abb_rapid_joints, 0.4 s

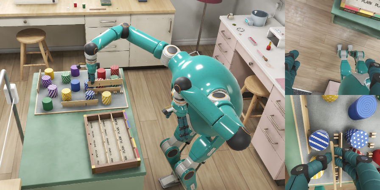R joints 113 85 -77 95 -81 94 -41, 530 -357 129, -1 -8 -100, -23 -97 8, 0, tips 0 -7 144, 12 7 146, -12 8 146. L joints 116 94 -47 130 -53 106 -18, 330 251 247, -1 0 -100, 0 -100 0, 126, tips 0 75 145, 12 -74 147, -12 -74 147. Torso joints 381. Base. Camera 953 1077 1242, -37 -69 -63, -90 43 6
T_ROB_R: MoveAbsJ [112.7,84.7,-77.4,94.9,-81.1,94.0,-41.1], vmax, fine, tool0;
T_ROB_R: g_MoveTo 0.0;
T_ROB_R: Set_thumb [0.0,-7.1,144.3];
T_ROB_R: Set_index [11.5,7.3,146.0];
T_ROB_R: Set_middle [-11.5,7.7,145.8];
T_ROB_L: MoveAbsJ [115.6,93.9,-47.3,130.4,-53.3,106.3,-17.6], vmax, fine, tool0;
T_ROB_L: g_MoveTo 126.1;
T_ROB_L: Set_thumb [0.0,75.1,145.5];
T_ROB_L: Set_index [11.5,-74.0,146.6];
T_ROB_L: Set_middle [-11.5,-74.0,146.6];
Set_torso [380.9];
Set_base [0.0,0.0,0.0];

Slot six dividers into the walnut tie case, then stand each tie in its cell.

T_ROB_R: MoveAbsJ [116.6,70.6,-78.2,89.7,-81.2,95.1,-32.4], vmax, fine, tool0;
T_ROB_R: Set_thumb [0.0,20.3,127.0];
T_ROB_R: Set_index [11.5,-15.9,133.5];
T_ROB_R: Set_middle [-11.5,-13.8,134.3];
T_ROB_L: MoveAbsJ [115.6,94.0,-47.2,130.3,-53.2,106.3,-17.7], vmax, fine, tool0;
Set_base [0.0,0.1,0.0];
